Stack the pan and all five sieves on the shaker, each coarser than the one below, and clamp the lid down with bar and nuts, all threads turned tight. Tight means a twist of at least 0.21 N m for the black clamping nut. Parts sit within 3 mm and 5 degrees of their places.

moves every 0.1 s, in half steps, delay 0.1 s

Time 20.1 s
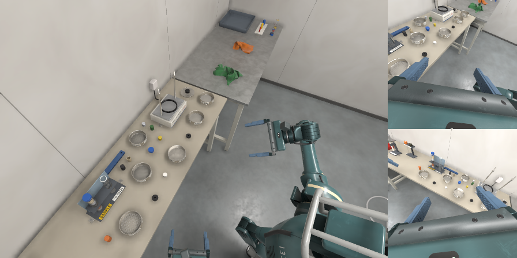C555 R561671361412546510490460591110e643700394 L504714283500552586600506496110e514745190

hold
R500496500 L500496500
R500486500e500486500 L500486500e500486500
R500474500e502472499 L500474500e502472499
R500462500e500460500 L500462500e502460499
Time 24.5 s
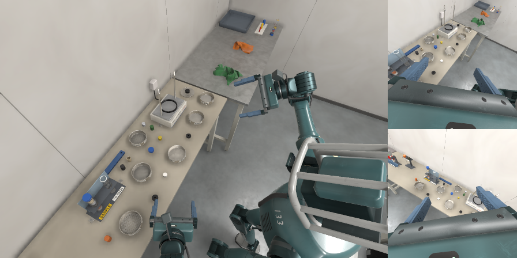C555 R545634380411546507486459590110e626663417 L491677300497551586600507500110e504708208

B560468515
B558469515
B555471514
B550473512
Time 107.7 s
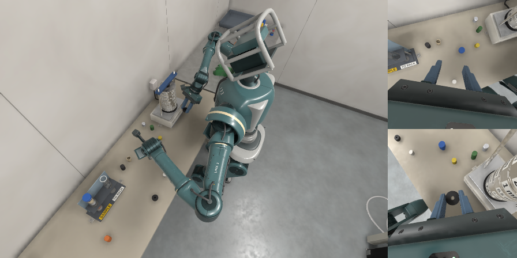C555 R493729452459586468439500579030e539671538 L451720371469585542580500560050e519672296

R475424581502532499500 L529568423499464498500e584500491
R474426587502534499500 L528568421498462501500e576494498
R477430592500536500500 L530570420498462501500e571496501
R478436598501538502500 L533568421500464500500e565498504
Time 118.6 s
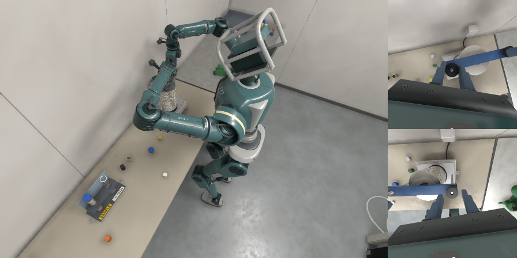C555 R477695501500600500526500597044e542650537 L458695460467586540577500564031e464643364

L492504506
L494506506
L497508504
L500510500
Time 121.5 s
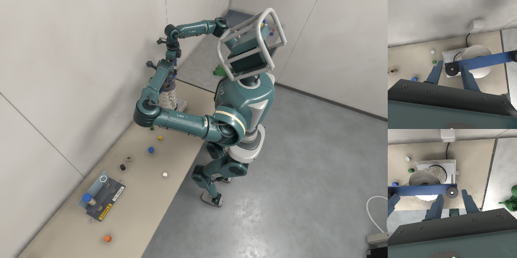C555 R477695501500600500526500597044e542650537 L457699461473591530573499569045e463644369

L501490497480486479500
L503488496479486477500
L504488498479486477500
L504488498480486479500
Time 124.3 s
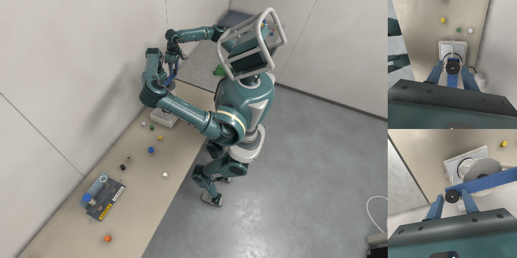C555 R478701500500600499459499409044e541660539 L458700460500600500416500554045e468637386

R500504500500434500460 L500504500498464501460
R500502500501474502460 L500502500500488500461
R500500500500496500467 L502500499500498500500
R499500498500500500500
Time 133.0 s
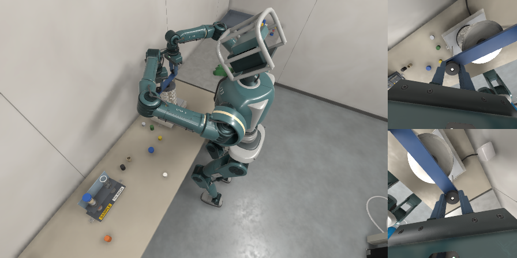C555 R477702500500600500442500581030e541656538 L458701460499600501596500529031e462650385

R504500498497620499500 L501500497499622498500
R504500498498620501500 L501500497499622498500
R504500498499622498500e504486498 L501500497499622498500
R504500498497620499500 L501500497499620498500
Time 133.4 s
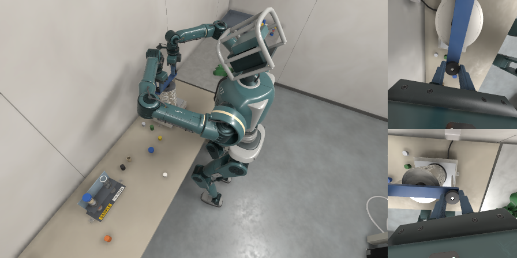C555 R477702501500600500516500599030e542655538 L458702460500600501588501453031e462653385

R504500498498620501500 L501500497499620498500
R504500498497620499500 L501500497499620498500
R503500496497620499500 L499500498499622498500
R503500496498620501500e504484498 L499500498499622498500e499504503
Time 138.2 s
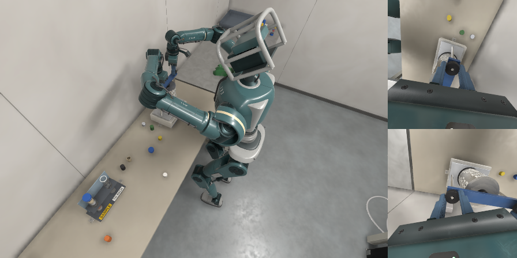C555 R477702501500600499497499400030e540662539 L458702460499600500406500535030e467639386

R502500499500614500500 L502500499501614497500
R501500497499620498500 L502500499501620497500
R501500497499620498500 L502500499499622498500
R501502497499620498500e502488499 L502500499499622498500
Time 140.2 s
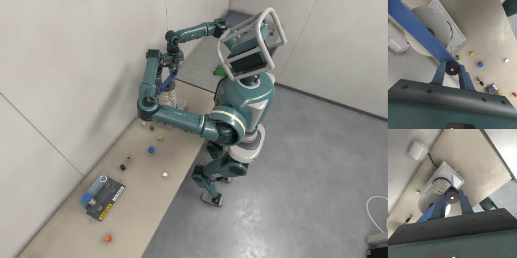C555 R477702500500600500592500540030e542652538 L458702460499600501508501400030e461657385

R502502499498620501500 L499498498497618499500
R502502499498618501500 L499498498497618499500
R502502499498582501500 L499498498500582500500
L500498500500536500500
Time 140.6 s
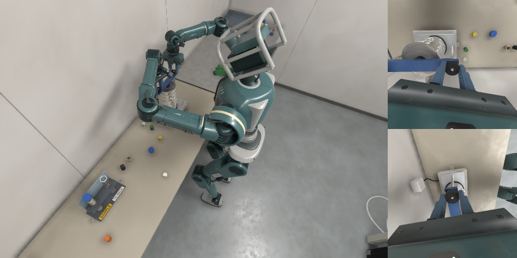C555 R477702500500600500590500456030e542649537 L458702460500600500429500429030e461658385

R502502499500506500500
hold
hold
hold
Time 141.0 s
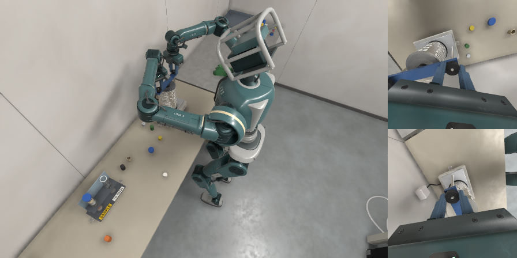C555 R477702500500600500582500443030e543649537 L458702460500600500419500441030e461659386

hold
L500496500
hold
hold
R500500500500500500500
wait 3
R500500500500500500510 L500496500498500501510
R500500500500500500509 L500496500498500501509
hold
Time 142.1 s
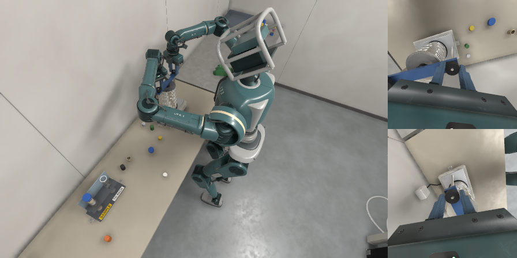C555 R477702500500600500582500442040e543649537 L458702460500600500419500441036e461658386

hold
R500500500
hold
R500500500500488500500 L502502499500488500500
R500500500500444500500 L500502500500446500500
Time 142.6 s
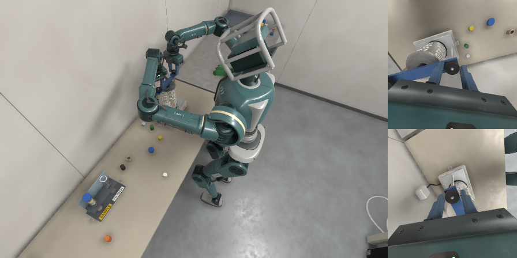C555 R477702500500600500582500443039e543649537 L458701460500600500420500441039e461658386

R502502499500404500500 L500500500500404500500
R502502499500384500500 L500500500500384500500
R500500500500380500500 L500500500500380500500
R500500500500380500500 L500500500501380502500
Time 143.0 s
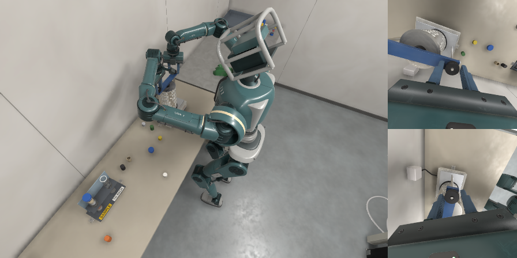C555 R478702500500600500600500498039e542652538 L458702460500600500466500406039e461657386

R500500500500382500500 L500500500499382503500e504484498
R500500500500380500500e501506502 L500500500498380501500
R498498501500380500500 L500498500500380500500
R500500500500380500500 L500500500500380500500
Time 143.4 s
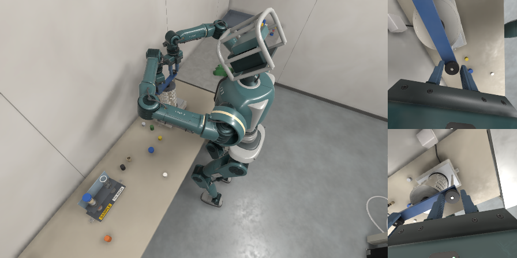C555 R478702500500600500565500576039e542654538 L458702460500600500551500414039e461655386

R500500500498380501500 L500500500500380500500
R500500500498380501500 L500500500500380500500
R500500500501378502500 L500500500499378503500
R500500500501378502500 L499500498499378503500e504480500
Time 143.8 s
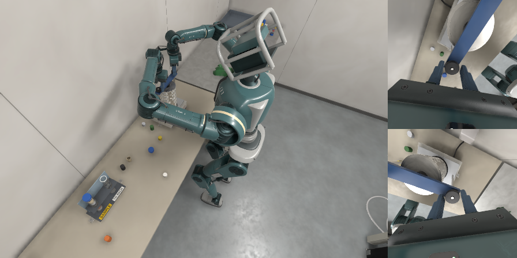C555 R478702500500600499472501596039e541657539 L458702460500600500600500495039e462653385

R500500500500380500500 L502500499500382500500
R500500500500382500500 L500500500500382500500
R499502498500380500500e500502500 L500500500500378500500
R500500500500380500500 L500500500499380503500
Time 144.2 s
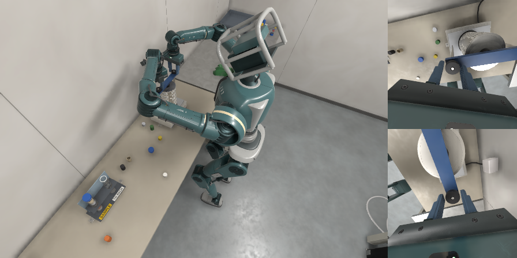C555 R478702500500600499408500540039e541659539 L458702460500600500567500574039e463649385

R500498500501378502500 L500500500499380503500e507478501
R500500500501380502500 L500500500500380500500
R500500500500380500500 L500498500500380500500
R500500500500380500500 L500500500500380500500
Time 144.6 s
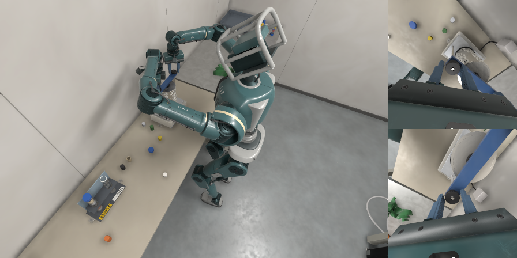C555 R478702500499600500407499464039e541660539 L458702460500600500496500600039e464645385

R500500500500380500500 L500500500498380501500
R500500500502380499500 L500500500498380501500e512474505
R500500500500392500461 L500500500498392501461
R500500500500434500500 L500500500500434500500
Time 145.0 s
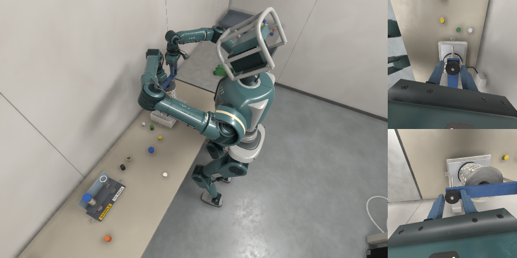C555 R478702500500600499469500405039e540662539 L458702460500600500420500560039e466641386

R500500500500476500500 L500500500500476500500
R499500498 L502500499500496500500
R499500498501512502500 L502500499500512500500
R499500498500554500500 L502500499500554500500
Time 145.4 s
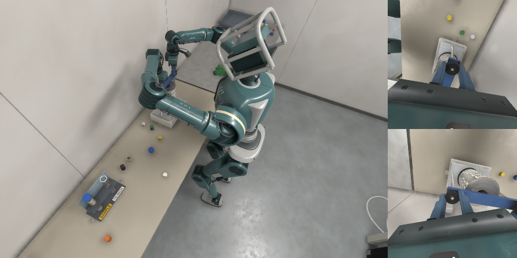C555 R478702501500600499497499400030e540662539 L458702460500600500406500535030e466639386

R499500498500596500500 L502500499502598499500
R499500498500616500500e502488499 L502500499502618499500
R500500500500620500500 L502500499501622497500
R500500500500622500500 L502500499499622498500
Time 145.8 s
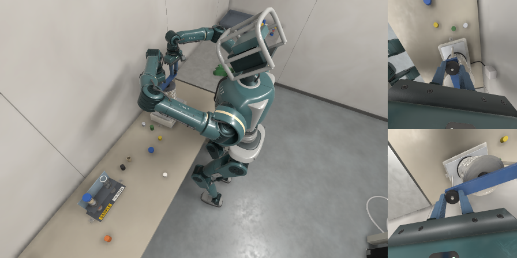C555 R478702500500600500435500424030e540661539 L458702460499600500449500586030e465643386

R500500500500620500500 L504500498499622498500
R500500500500620500500 L504500498501622497500
R500500500500620500500e502488499 L504500498499622498500
R500500500500622500500 L504500498499622498500
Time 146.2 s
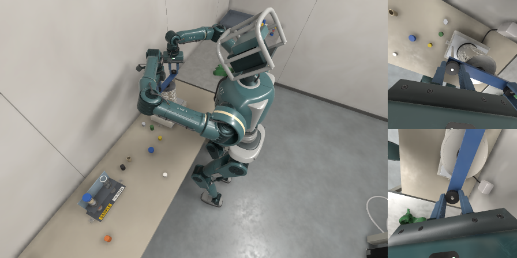C555 R477702500500600500400500502030e541660539 L458702460499600500534500594030e463647385

R500500500500622500500 L504500498499624498500
R502500499498620501500 L503500496499624498500
R502500499498620501500 L503500496499622498500e497510499
R502500499499622498500e501486497 L503500496499622498500
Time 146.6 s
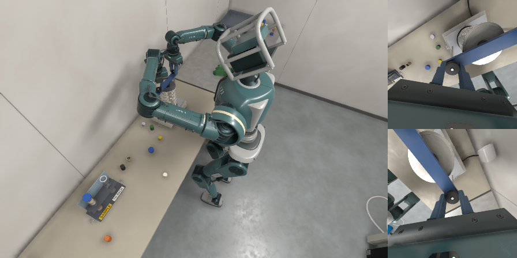C555 R477702500500600500439500579030e541658539 L458702460499600501595501532030e462651385

R502500499499620498500 L503500496499620498500
R502500499499620498500 L501500497499622498500
R502500499499618498500 L501500497497622499500
R502500499497620499500 L501500497497622499500
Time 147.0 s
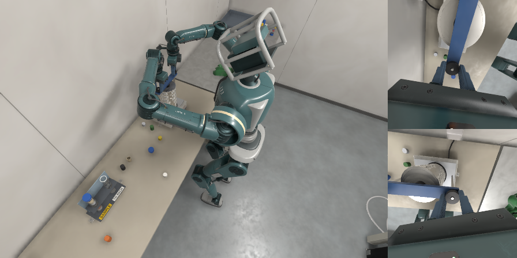C555 R477702501500600500522500597030e541656538 L458702460499600501585501447030e462653385

R502500499497620499500 L501500497497620499500
R502500499498620501500e504486500 L501500497499620498500
R502500499498622501500 L501500497499622498500
R502502499498620501500 L501500497497620499500
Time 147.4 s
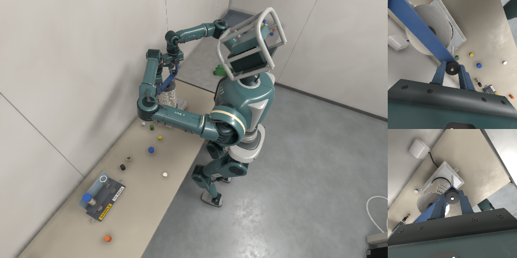C555 R477702501500600500589500545030e542653538 L458702460499600501513501401030e461656385

R502502499498620501500 L499500498497620499500
R502502499498620501500e506486499 L499500498497620499500
R501502497498610501500 L500500500497610499500
R501502497498568501500 L500500500497566499500
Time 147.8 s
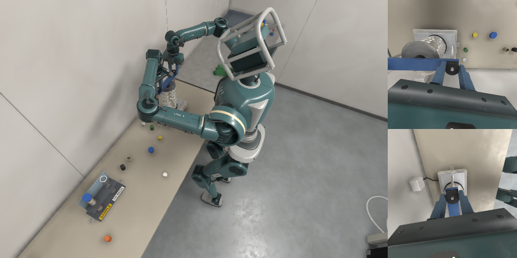C555 R477702501500600500592500460030e542651538 L458702460500600501432500427030e460659385

L500498500498524501500
hold
hold
R500500500500500500500
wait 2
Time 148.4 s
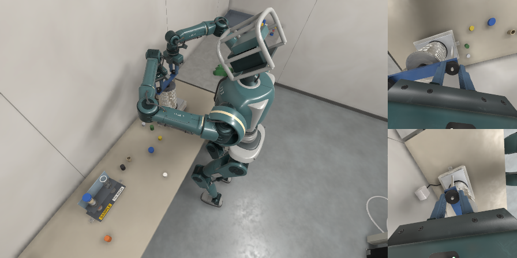C555 R477702501500600500582500442030e542650537 L458702460500600500419500441030e460659386

hold
R500500500500500500510 L500498500500500500510
R500500500500500500509 L500498500500500500509
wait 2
L500502500
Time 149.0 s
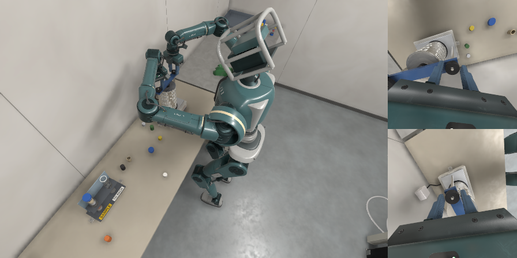C555 R477702501500600500582500442039e542650537 L458702460500600500419500441039e460659386

hold
R500500500500494500500 L500502500500494500500
R500500500498454501500 L500500500498456501500
R501500497498408501500 L500500500498410501500
R502500499501384502500 L500500500500386500500
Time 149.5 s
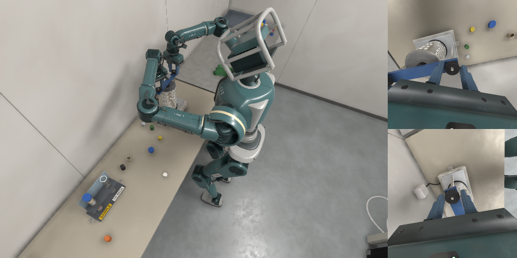C555 R477702500500600499589499453039e543650538 L458702460500600500427500432039e461659386

R500500500501382502500 L500500500500380500500
R500500500500382500500 L499500498500380500500
R500502500500380500500 L500500500499380503500
R498500501501380502500e498506501 L502500499498380501500e504484498
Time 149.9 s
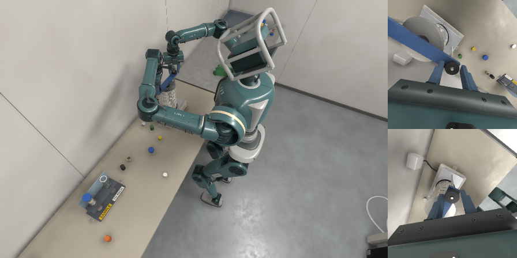C555 R478702500500600499593500537039e542654538 L458702460500600500505500400039e461658386

R500500500500380500500 L502500499500380500500
R500500500500380500500 L500500500501380502500
R499500498500378500500 L500500500501380502500
R500500500501380502500 L500500500500380500500
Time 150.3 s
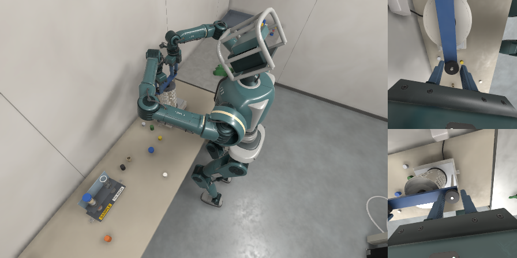C555 R478703500500600499531501595039e542656539 L458702459500600500580500440039e461655385

R500500500501380502500 L500500500500380500500
R500500500500380500500 L500500500498380501500
R500500500500378500500e498502501 L500500500498380501500e505480502
R500500500500380500500 L500500500500380500500
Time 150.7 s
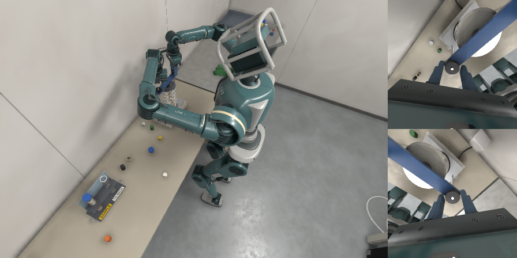C555 R478702500500600499446500584039e541658539 L458702460500600500597500524039e462653385

R500500500500380500500 L500500500501378502500
R500502500500380500500 L500500500499380503500
R500500500501380502500 L500500500498380501500
R500500500501380502500 L500500500500380500500
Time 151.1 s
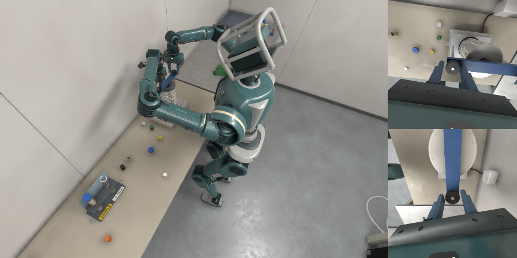C555 R478703500500600499402500522039e541660539 L458702459500600500552500585039e463649385

R500500500500378500500 L500500500500378500500e507478501
R500500500500380500500 L500500500500382500500
R500500500500380500500 L500500500498382501500
R500500500500380500500e500502500 L500500500498380501500
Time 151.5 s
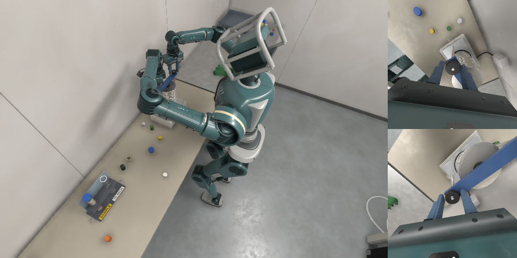C555 R478703500500600499428499430039e541662539 L458702460500600500458500591039e464645385

R500500500500386500461 L500500500499384503461
R500498500501426502500 L500500500501424502500
R500500500501470502500 L500498500500472500500
hold
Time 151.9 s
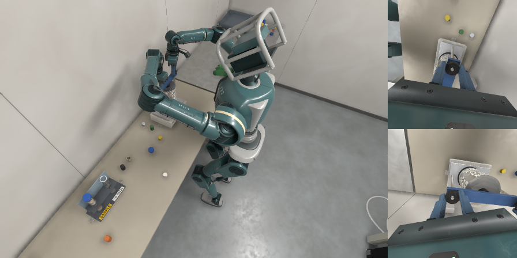C555 R478703501500600499495499400031e540662539 L458702460499600500407499537031e465642386

R500500500500506500500 L502498499499506498500
R500500500500546500500 L502498499499544498500
R500500500500590500500 L502498499501590497500
R500500500500614500500 L502498499501614497500
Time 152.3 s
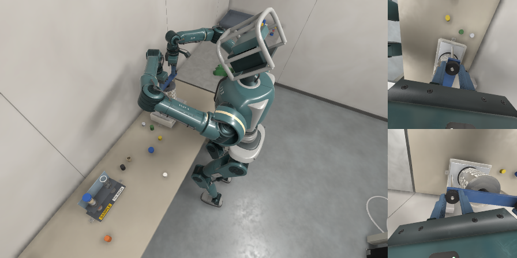C555 R478703501500600499485499401030e540662539 L458702460499600500411499546030e465643386

R500500500499620498500e502488499 L502498499499620498500
R500500500499620498500 L502498499499620498500
R500500500499618498500 L502498499499620498500
R500500500500618500500 L502498499498622496500
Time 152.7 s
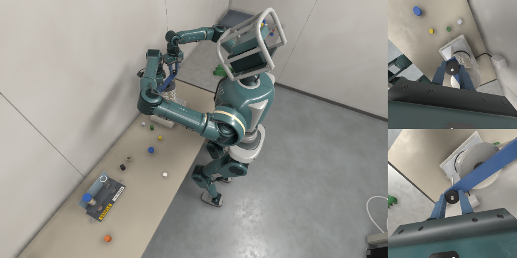C555 R478703500500600500416500446030e541660539 L458702460499600500476499597030e463647385

R500500500500620500500 L504498498498622496500
R500500500500620500500 L504498498499620498500e496510502
R500500500499620498500 L504498498499620498500
R500500500499620498500 L502498499499622498500
